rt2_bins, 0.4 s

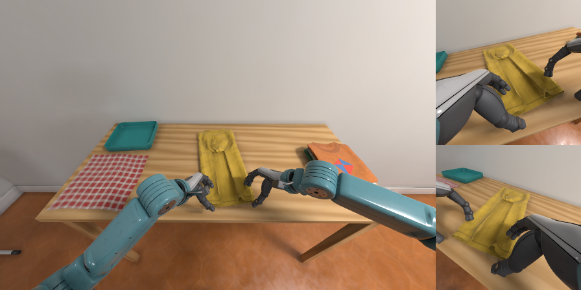R 447 -113 55, -18 48 -86, 98 12 -14, 70, tips 15 4 125, 21 89 125, 4 89 125. L 434 25 55, -6 -51 -86, -98 -11 14, 70, tips 15 -4 125, 21 -89 125, 4 -89 126. Base. Head 0 43. Camera 174 0 530, 73 0 -68, 0 -100 0

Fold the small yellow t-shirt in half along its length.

0 128 128 114 128 128 126 70 128 128 128 128 128 128 128 128 128 128 128 114 128 128 128 69 128 128 128 128 128 128 128 128 128 128 128 128 128 128
